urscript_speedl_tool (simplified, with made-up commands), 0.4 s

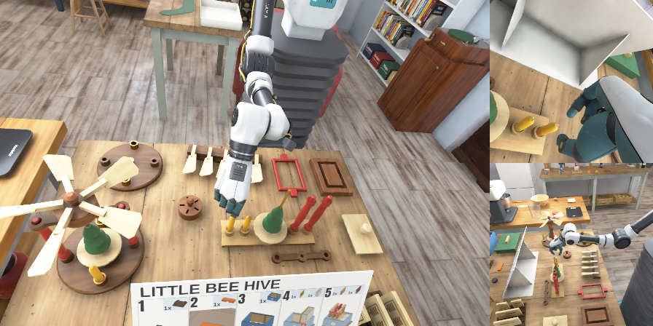R 71 568 359, 0 100 1, -16 1 -99, 15, tips 15 25 123, 16 66 124, 6 44 72, -10 40 65, -21 39 58. Base. Camera 714, 12 74 66, 99 -17 0

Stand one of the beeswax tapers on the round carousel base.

speedl(in_tool([0.000, 0.014, 0.028, 0.01, 0.01, 0.02]), a=5)
rq_move(185)
set_thumb([-0.002, -0.043, 0.007])
set_index([-0.005, 0.049, 0.010])
set_middle([0.000, 0.000, 0.009])
set_ring([0.000, 0.000, 0.006])
set_little([-0.001, 0.000, 0.007])
set_base([0.000, 0.000, 0.000])
